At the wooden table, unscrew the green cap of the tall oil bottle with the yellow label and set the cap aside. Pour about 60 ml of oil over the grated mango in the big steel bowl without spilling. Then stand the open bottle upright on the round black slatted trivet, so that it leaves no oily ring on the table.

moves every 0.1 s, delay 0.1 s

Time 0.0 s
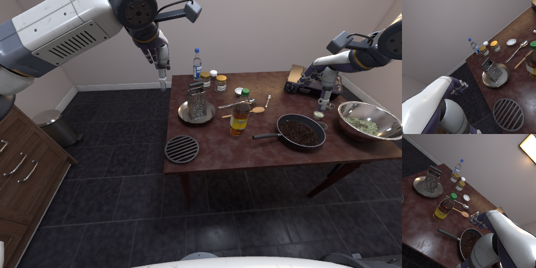C548 R579567350500600500493500600096t515488623i521606624m504606625r487607622l472604602e628511258 L473559362500600500507500400096t515512623i521394624m504394625r487393622l472396602e401537307

hold
Rm500498500
Ri498500500m500481499r500489501l500498501
Ri496500500m500456485r500458494l502476507
Ri495500500m502445462r502437467l506446496
Rm502459456r503450448l507439468
Ri498500500m502483469l505462455
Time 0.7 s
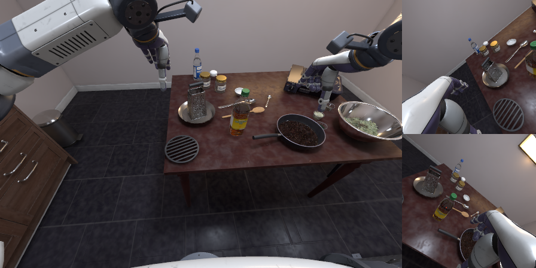C548 R579567350500600500493500600073t515488623i516605624m505547591r489543590l477549597e628511258 L473559362500600500507500400096t515512623i521394624m504394625r487393622l472396602e401537307

Rl501489465
Rm500499494l500500486
Rm500500496r500500495l501500495
Rl501501496 B500496500
Rr500501497l500501497 B500484500
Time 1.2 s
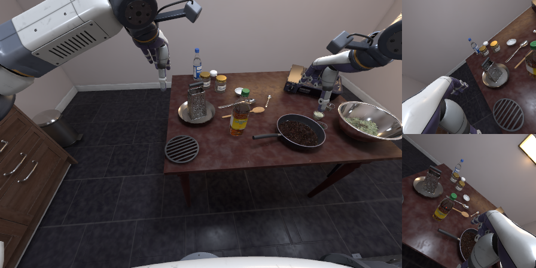C548 R579567350500600500493500600072t515488623i515605624m506544575r490540567l479538561e628511258 L473559362500600500507500400096t515512623i521394624m504394625r487393622l472396602e402537307

B500469500
B500454501
B500444501
B500438501
B500439501
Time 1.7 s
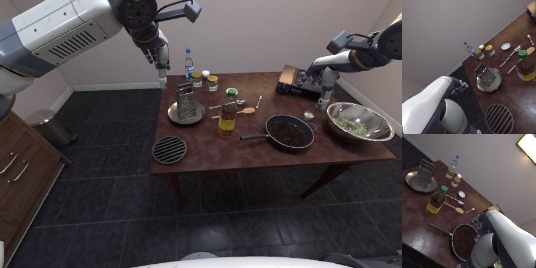C548 R579567350500600500493500600072t515488623i515605624m506544575r490541566l479539559e628510257 L473559362500600500507500400096t515512623i521394624m504394625r487393622l472396602e401537307

B500444501
B500455500
B500468500
B500484500
hold
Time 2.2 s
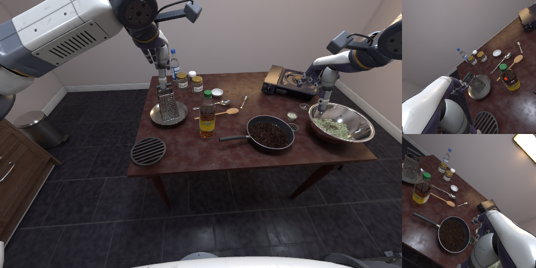C548 R579567350499600500493500600072t515488623i515605624m506544575r490541566l479539559e627511257 L473558362499600500507500400096t515512623i521394624m504394625r487393622l472396602e400537307

hold
hold
hold
hold
hold
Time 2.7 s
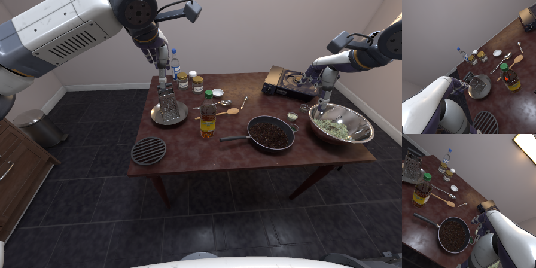C548 R579567350500600500493500600072t515488623i515605624m506544575r490541566l479539559e628510257 L473559362500600500507500400096t515512623i521394624m504394625r487393622l472396602e401537307

hold
hold
hold
hold
R501501500 L501501500
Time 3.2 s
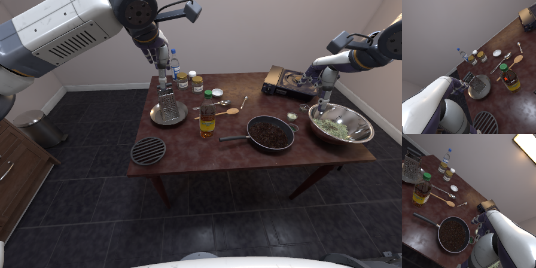C548 R579567350500600500493500600072t515488623i515605624m506544575r490541566l479539559e628511258 L473559362500600500507500400096t515512623i521394624m504394625r487393622l472396602e401537307

R501506500e500506500 L501506500e500506500
R500514500e500514500 L500514500e500514500
R499523500e500522500 L499523500e500522500
R500528501e500525501 L500528501e499526500
R500530500e501526501 L500530501e499527500
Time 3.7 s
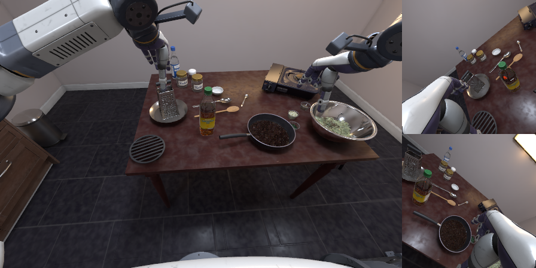C548 R579568350500600500493500600072t515488623i515605624m506544575r490541566l479539559e628511258 L473560362500600500507500400096t515512623i521394624m504394625r487393622l472396602e401537307

R500526500e501524500 L500525500e500524500
R500522500e500522500 L500521499e500522500
R500520500e499521500 L500520499e501521500
R500515500e499520499 L500516500e501519500
R500508500e499513499 L500509500e501511500
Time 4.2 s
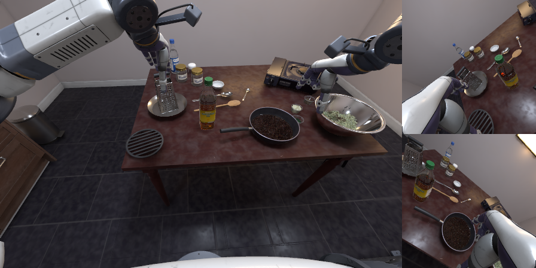C548 R579568350500600500493500600072t515488623i515605624m506544575r490541566l479539559e628511258 L473559362500600500507500400096t515512623i521394624m504394625r487393622l472396602e401537307

hold
hold
L500500500
hold
hold
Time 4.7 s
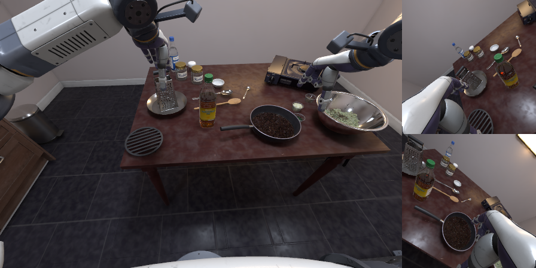C548 R579567350500600500493500600072t515488623i515605624m506544575r490541566l479539559e628510258 L473558362500600500507500400096t515512623i521394624m504394625r487393622l472396602e401537307

hold
R502500499500501500500
R505499498500502501500
R509499498501504501500
R513500497501506502500
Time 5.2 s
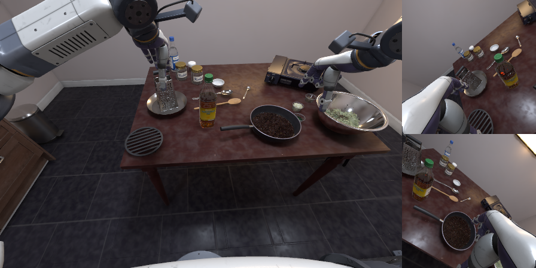C548 R581567350499600500495500600072t515488623i515605624m506544575r490541566l479539559e629512256 L473559362500600500507500400096t515512623i521394624m504394625r487393622l472396602e401537307

R517500496501507502500
R519501495501509503500
R520501494501510504500
R520503493502511505500
R519505493502511505500
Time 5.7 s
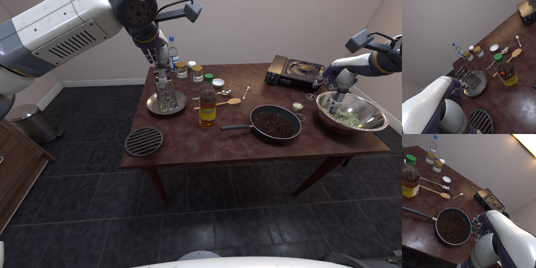C548 R590567347493600503511497599072t515488623i515606624m506544575r490541566l479539559e634520250 L473559362500600500507500400096t515512623i521394624m504394625r487393622l472396602e401537307

R517506494501512505500
R514507496501512506500e508525493
R510509497501511507500e509533496
R505510499502510507500e508536500
R500510501502510507500e506534504
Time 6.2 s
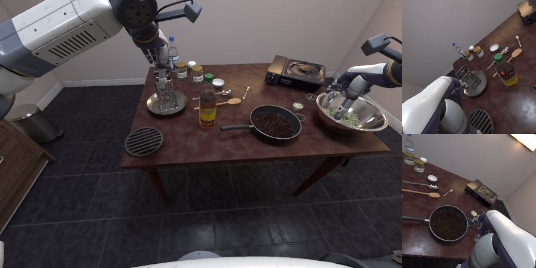C548 R595571345483598508531497595072t515488623i515605624m506544575r490541566l479539559e638535246 L473559362500600500507500400096t515512623i521394624m504394625r487393622l472396602e401537307

R494509503502509507500e504534510
R489508506502507507500e503533515
R484505509502506506500
R480503510502505505500e498528524
R476500511503505504500e496523527 Le500499499
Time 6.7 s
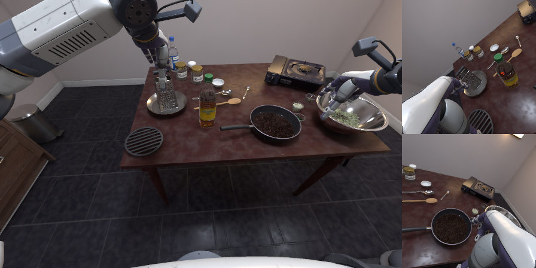C548 R590574348474595514542498591072t515488623i515606624m506544575r490541566l479539559e639548251 L473558362500600500507500400096t515512623i521394624m504394625r487393622l472396602e401537307

R473496512504504503500e494519530
R471491512505503502500e493514531
R470489512505502501500e492508531
R472488511505502500500e491503530
R473487510505502500500e490501530
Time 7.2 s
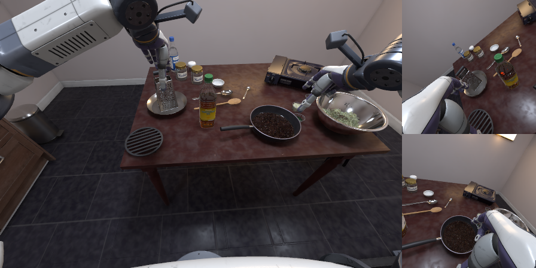C548 R575570355471593524547492588072t515488623i515606624m506544575r490541566l479539559e635557269 L473559362500600500507500400096t515512623i521394624m504394625r487393622l472396602e401536307

R475486508505501499500e490499527
R477485507505501499500e490494524
R479486505505501499500e491491520
R482487504505501498500e493493517
R485489503504500498500e494494514
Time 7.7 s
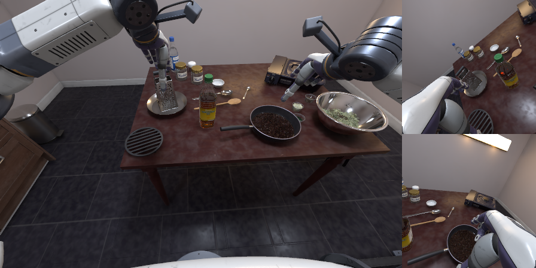C548 R564563359474591532549484586072t515488623i515606624m506544575r490541566l479539559e631554280 L473559362500600500507500400096t515512623i521394624m504394625r487393622l472396602e401536307

R489491502503501499500e495496511
R493493502503501499500e497496507
R495496501
R498498500
hold
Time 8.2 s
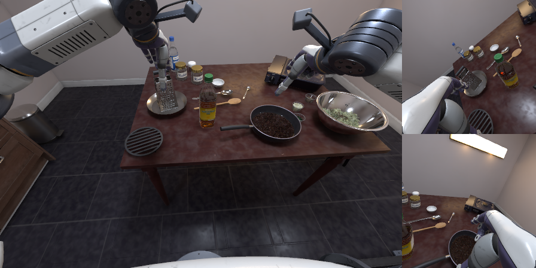C548 R561559360476590536549479585072t515488623i515606624m506544575r490541566l479539559e629552284 L473558362500600500507500400096t515512623i521394624m504394625r487393622l472396602e401536307

hold
hold
R496502503501501502500t500510502i500490502 L500504503501499497500
R491503506502504503500t500512501i500489501 L501509507502498494500
R482506512504508505500t500513501i500486501 L501518515503497488500
R473509517506512508500t500511500i500489500 L502526521504495483500
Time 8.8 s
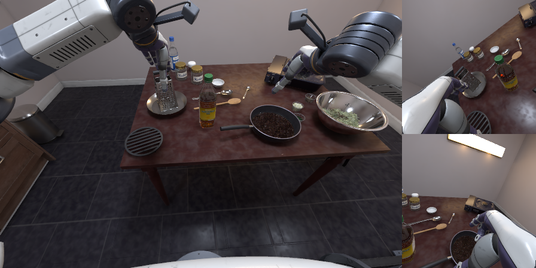C548 R558560361474589539553479582056t515498625i515595625m506544575r490541566l479539559e628553286 L473561364505600502509501400096t515512623i521394624m504394625r487393622l472396602e400538307

R465512523508516510500i500498500 L502533527505493478500
R459514526510519512500t500514500i500486500m500500498r500500498l500500499 L503536529506493475500
R456515528511520513500t500503500i500496500m500500499r500500499l501500500e452515546 L504538530507493474500
R455516528511520513500t500502500i500497500 L504538530507493474500
R455515528511521513500m500500501r500500501l500500501 L504539530507492474500
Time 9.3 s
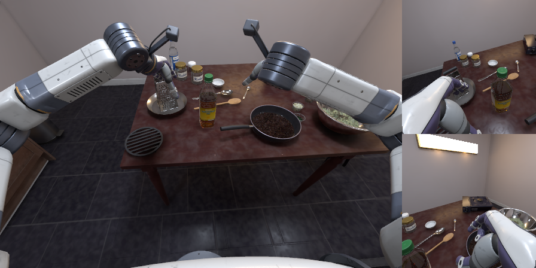C548 R538567376473574562580482557038t515511625i515582626m506544573r490540565l479539559e606561309 L477579379546588514522504403096t515512623i521394624m504394625r487393622l472396602e394561303

R455515528511521513500 L505540530507492474500
R456515528511520513500e437516528 L507541529508492474500
R456514527511520513500e438514522 L511544527507492474500
R461513524510518511500e442511516 L516545523506493477500
R466511520508515510500e448508511 L521545518506494480500
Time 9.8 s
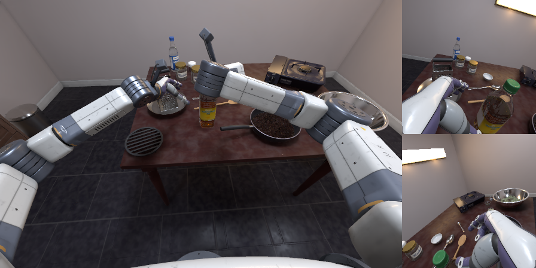C548 R516573390484556581597494523038t515510625i515583626m506544574r490540566l478539560e575569323 L483599394575559530536502407096t515512623i521394624m504394625r487393622l472396602e397584298

R478508514506510507500e465507505 L518535511505495485500
R487504509504506504500e478505502 L513523506503497491500
R494502504502503502500e489502501 L507510503
hold
L500500500500499499500
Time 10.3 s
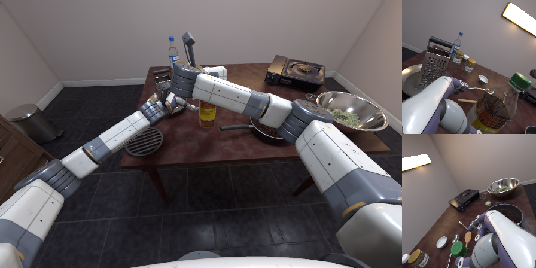C548 R509575395490550586599500512038t515510625i515583626m506544574r490540566l478539560e564570324 L489609397581546536540500408096t515512623i521394624m504394625r487393622l472396602e405596296

hold
hold
hold
L504504502
L508508504
L514516507
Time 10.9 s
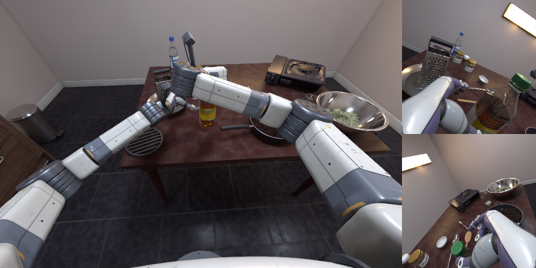C548 R509575395489550586599500512038t515510625i515583626m506544574r490540566l478539560e564570324 L490609398581545536541500409096t515512623i521394624m504394625r487393622l472396602e407597296

L519521509
L522522510500501500500
L523519511e525504508
L522516511e525502508
L522513510e526503507
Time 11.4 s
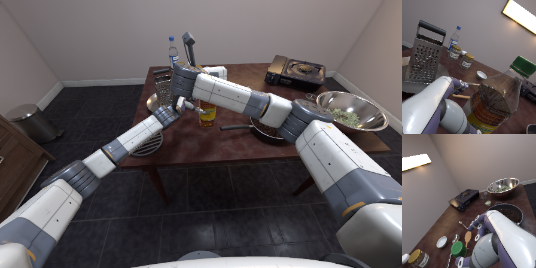C548 R509575395489550586599500512038t515510625i515583626m506544574r490540566l478539560e564570324 L499619402582545535540500408096t515512623i521394624m504394625r487393622l472396602e419600299

L520511509e524503506
L518510508t500496501i500505501m500505500r500505500l500503502e522502505
L513507506e517501503
L508504504i500507501m500505500r500505500l500503502e511501502
L504502501t500493500i500506500m500505500r500505500l500504502e505501501
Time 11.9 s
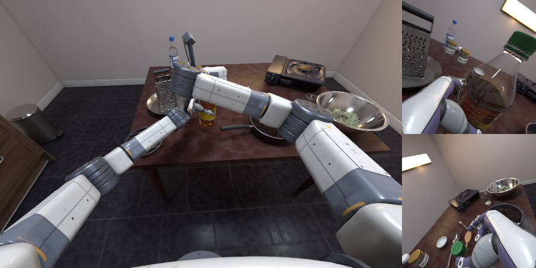C548 R509575395489550586599500512038t515510625i515583626m506544574r490540566l478539560e564570324 L508624406582545535540500408095t515508624i521399625m504398625r488398622l472398604e428601301

Li500505500m500505500r500505500e502500500
Lt500495500i500499500m500505500r500505500l500503501
Lt500497500i500497500m500505500r500505500
Lt500499500m500505500r500505500
L500500500m500505500r500501500l501509504
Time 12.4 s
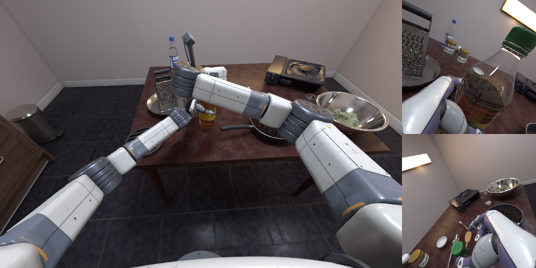C548 R509575395489550586599500512038t515510625i515583626m506544574r490540566l478539560e564570324 L509624406582545536540500408084t515502624i521401625m504405625r488404621l472403606e428601301

Lt500498500i500501500m499500500l501513504
Lt500477501i500512502m500504500r500503500l500503502
Lt502456496i499523502m500510500r500506501
Lt504442487i499530500m501516498r500509501l500496499
Lr500509501
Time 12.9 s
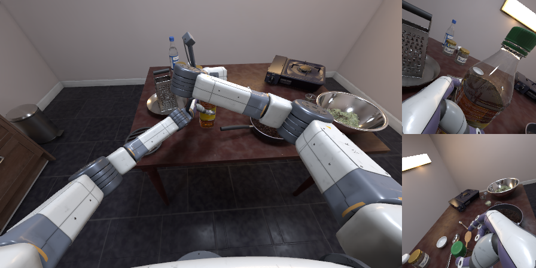C548 R509575395489550586599500512038t515510625i515583626m506544574r490540566l478539560e564570324 L509624406582545536540500408076t515498625i521406626m504408625r488405622l472408608e428601301

R500501502t500504500i500496500 Lt504444486m500517498r500509500l500502501
R499504506 Ll500503501
R498509512t500504500i500496500 Lt503445485r501509500l500503501
R497514518t500503499i500496499
R496517522t501518497i501481497m500500498r500500498l501500498
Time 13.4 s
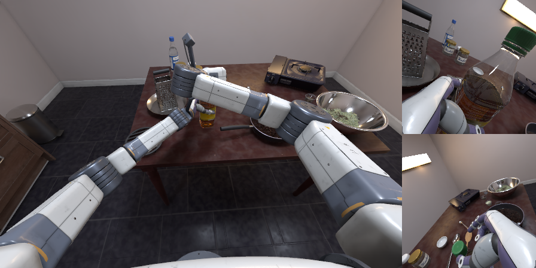C548 R509578398489550586599500512032t515514625i515579626m506544574r490540566l478539560e562572324 L509624406582545536540500408072t516497625i520410626m504409625r487407622l472411609e428601301

R496518523t500506499i500492499m500500499r500500499l500500499
R497515520t499497501i499504501m500500501r499500500l501500500
R498511514499500500500t499491501i499511501r500500501l500500501
R499507508i499508501m500500501
Rt500498500i500502500
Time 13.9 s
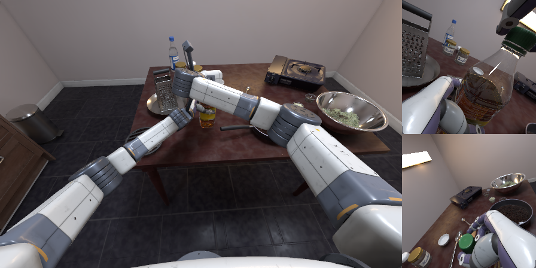C548 R508585407490550586599500512029t515516624i515577625m506544575r490540566l479539559e558573324 L509624406582545536540500408072t517497625i520409626m504409625r488407622l472411609e429601301

Lt501445485i500523500m501516498r500509500l500499500
hold
Rt500506500i500495500
R500500501 Ll500502501
Rt500505500i500495500
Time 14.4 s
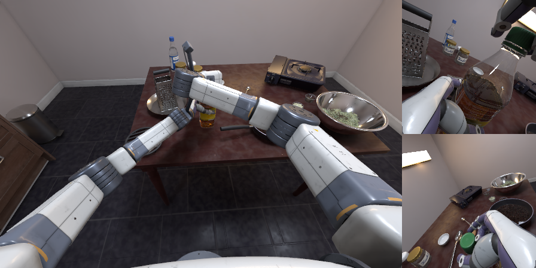C548 R508585407489550586599500512027t515518624i515576625m506544574r490540566l479539560e558573324 L509624406582545536540500408072t516497625i520410626m504409625r487407621l472410609e428601301

Rt500504500i500495500
Rt500504500i500495500
Rt500504500i500495500
Rt500500499i500495500
Rt500499500i500495500
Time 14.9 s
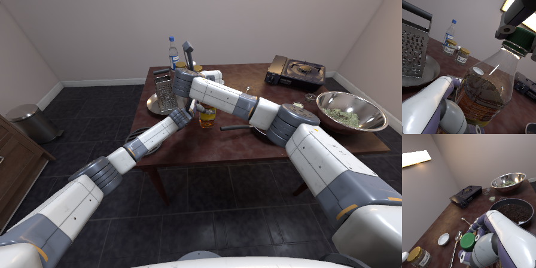C548 R508585408489550586599500512018t515523625i515569626m506544574r490540566l479539560e558573324 L509624406582545536540500408072t516497625i520410626m504409625r487407621l472412610e428601301

Rt501509498i501492498 Lt500445485i501523500l500499500
Rt503527492i504475491m500500497r500500498l500501498
Rt505542483i507462481r500500497l501500497
Rt505542481i507461479m500500497l501500497
Rt503535486i505469485m500500497r500500497l501501497
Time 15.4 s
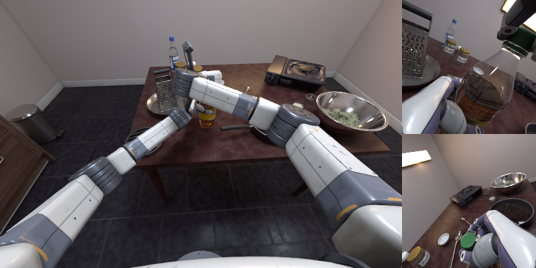C548 R508585408489550586599500512013t516526624i516564625m506544571r490540564l479539557e558574324 L509624406582545535540500408072t515497625i521410626m504410625r487407621l472412610e428601301

Rt502532488i504472488m500500497r500500497l501500498
Rt503536485i506468485m500500497l500500498
Rt504535485m500500497r500500497l500500498
Rt504535485i505467484m500500497l500500498
R500500499500499500500t504534486i506469485m500500497r499501497l500501498
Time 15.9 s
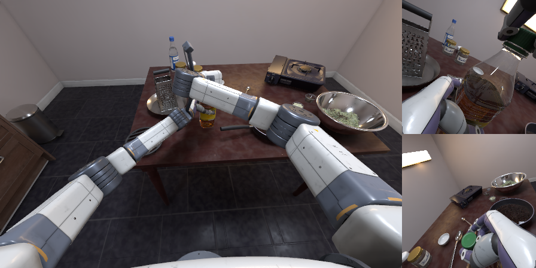C548 R508585408489550586599500512012t515527624i515564625m506545566r491540560l479540554e558573324 L509624406582545535540500408072t515497625i521410626m504410625r487407621l472412610e428601301

R500500500500492500500t503526491i504476490m500500497r499501497l500501498e515498500
R501500500500484500500t502522493i503480493m500500497l500501498
R503500501500472500500t502521493m500501498r500501498
R503500501500463500500t502522493l500501499e561501488
R504500501500459500500t502526491i505475490r500502499
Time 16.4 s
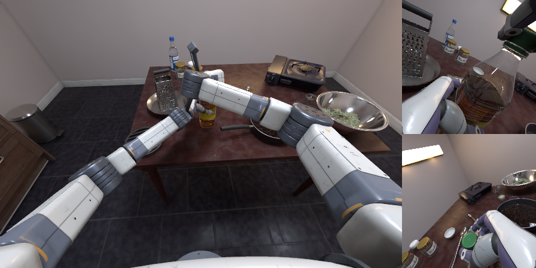C548 R507585408467550580592500538011t516529623i515563624m506545561r490541556l478541551e575574322 L509624406582545536540500408072t515497625i521411626m504410625r487407621l472412610e429601301

R503499500500458500500t501529489i505473488m500500502e560493481 L499501501500500501500i499520500r501509500
R502499500500457501500t499532486i503470485
R501498500500457501500t498535483i500469483
R503497500500465501500t499539479i504466480 Li500520500m500515499r500510500
R503497500500474501500e518478495
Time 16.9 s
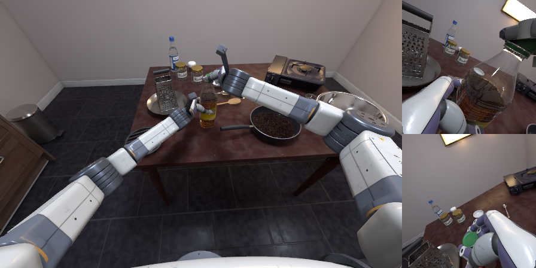C548 R506586407424551540547500588006t521531624i518559624m506545558r490543555l478542550e596569314 L509624406581545537541500409070t515496625i520412626m504410625r488409621l472412610e429602301

R502498500500479500500
R501498500499481500500t497538479i506465479 Lr501509500l501502500
R502497500499481500500
R503497500499482500500e500487502
R503497500500482499500
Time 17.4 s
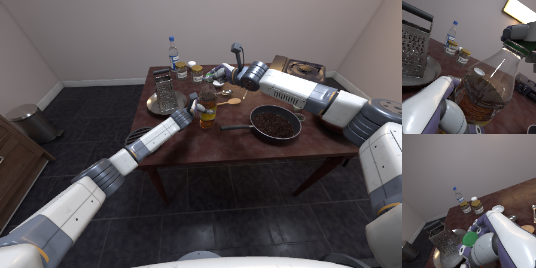C548 R506586407415550517520500598006t522531623i517560624m506545558r490543555l478542550e599561314 L509624406580546538542501409069t517496625i521413626m504411625r488410621l472412610e430602301

R501497499500482499500e491521502
R501497500499481499500t496539479
R501497500499482500500e481526505
R502497501499480499500e472522509
R502497502500477499500
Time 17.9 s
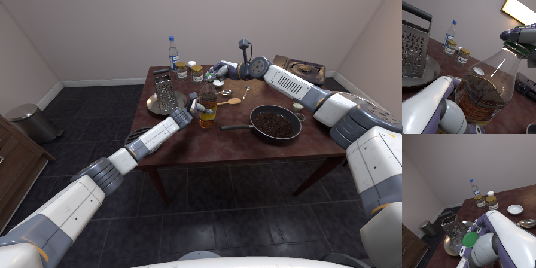C548 R506585406414550492491500600007t520530623i518559624m506546559r490543555l478542550e594569315 L509624406581546537541501409069t516496625i521413626m504411625r488410621l473412609e429601301

R502498502500474499500
R501497501500478500500t497524491i502480491m500500502
R501497500500488500500t500502499i500498499m500500501
Rt500498500i500502500 L498500499
Rt500497500i501503500
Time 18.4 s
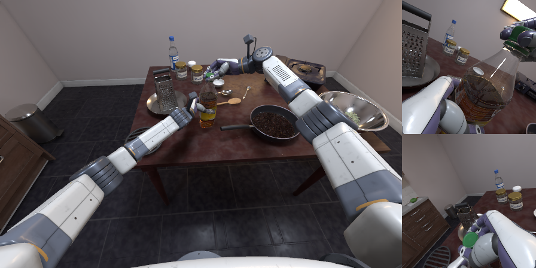C548 R506585405421549463458500591010t520529624i517560624m506546559r490543555l478542550e576570322 L509624406581546536540500408069t517496625i521413626m504411625r488410621l473412609e429601301

Rt499491500i500509501m500498503r500499502l500499501 Lt498446485
Rt497483500i499519501m500499505r500498504l500499503
Rt496486500i498521500m500499508r500498507l501498506
R500501500t496493501i498513500m500500508l500499504
Ri499502500m500500506
